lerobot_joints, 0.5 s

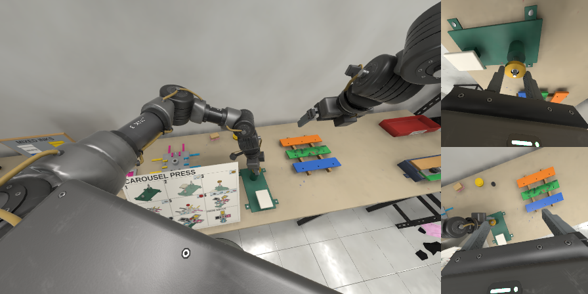R joints 120 27 -106 113 -70 -2 -26, 570 -154 404, 44 10 -89, 37 -93 8, 110. L joints 79 9 -105 86 -52 -8 82, 521 -17 105, 7 -34 -94, 99 17 1, 40. Torso joints 889. Base. Head 20 52. Camera 121 26 728, 58 21 -78, 34 -94 0
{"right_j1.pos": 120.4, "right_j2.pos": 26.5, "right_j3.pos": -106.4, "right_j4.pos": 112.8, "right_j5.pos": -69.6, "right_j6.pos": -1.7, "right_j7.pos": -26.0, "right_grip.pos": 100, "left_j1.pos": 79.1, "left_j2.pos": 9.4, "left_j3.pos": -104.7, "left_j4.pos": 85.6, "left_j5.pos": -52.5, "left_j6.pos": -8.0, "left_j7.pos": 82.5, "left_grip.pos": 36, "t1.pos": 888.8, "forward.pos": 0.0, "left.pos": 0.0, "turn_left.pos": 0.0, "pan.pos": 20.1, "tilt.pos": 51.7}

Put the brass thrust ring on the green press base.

{"right_j1.pos": 120.4, "right_j2.pos": 26.5, "right_j3.pos": -106.4, "right_j4.pos": 112.8, "right_j5.pos": -69.6, "right_j6.pos": -1.7, "right_j7.pos": -26.0, "right_grip.pos": 100, "left_j1.pos": 76.4, "left_j2.pos": 8.7, "left_j3.pos": -105.7, "left_j4.pos": 82.5, "left_j5.pos": -50.3, "left_j6.pos": -8.7, "left_j7.pos": 79.7, "left_grip.pos": 27, "t1.pos": 888.8, "forward.pos": 0.0, "left.pos": 0.0, "turn_left.pos": 0.0, "pan.pos": 19.9, "tilt.pos": 51.7}
